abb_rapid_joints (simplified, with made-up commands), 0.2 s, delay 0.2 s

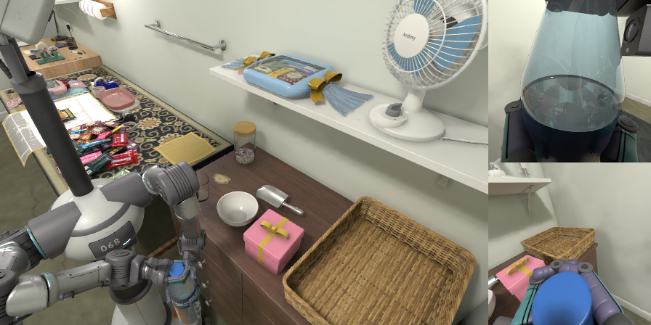R joints 123 14 61 123 2 57 44, 359 96 230, 74 66 -7, 65 -75 -13, 0, tips 0 4 87, 8 -23 68, -8 -23 68. L joints 131 -6 1 136 139 -96 -91, 340 55 143, 69 -72 0, -72 -69 0, 40, tips 0 27 95, 8 -24 95, -8 -24 95. Torso joints 228. Camera 665 -44 807, -56 54 -63, 69 72 0
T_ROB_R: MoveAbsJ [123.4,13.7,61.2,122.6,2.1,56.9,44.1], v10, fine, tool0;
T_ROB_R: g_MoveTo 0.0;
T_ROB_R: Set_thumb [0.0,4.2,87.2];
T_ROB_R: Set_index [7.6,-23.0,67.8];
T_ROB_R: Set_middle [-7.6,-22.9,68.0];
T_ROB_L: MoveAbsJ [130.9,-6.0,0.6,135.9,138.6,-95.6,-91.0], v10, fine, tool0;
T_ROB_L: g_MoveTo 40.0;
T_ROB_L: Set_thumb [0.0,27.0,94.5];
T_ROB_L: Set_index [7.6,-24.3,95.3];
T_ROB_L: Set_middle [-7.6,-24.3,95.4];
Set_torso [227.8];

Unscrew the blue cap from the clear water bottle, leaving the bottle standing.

T_ROB_R: MoveAbsJ [106.9,27.3,73.3,113.5,-31.0,15.7,51.7], v400, fine, tool0;
T_ROB_R: Set_thumb [0.0,5.9,88.9];
T_ROB_R: Set_index [7.6,8.2,14.0];
T_ROB_R: Set_middle [-7.6,9.2,13.1];
T_ROB_L: MoveAbsJ [131.1,-6.0,0.5,135.6,138.0,-95.2,-90.6], v10, fine, tool0;
T_ROB_L: g_MoveTo 17.1;
T_ROB_L: Set_thumb [0.0,-4.7,84.7];
T_ROB_L: Set_index [7.6,5.4,84.1];
T_ROB_L: Set_middle [-7.6,5.4,84.2];
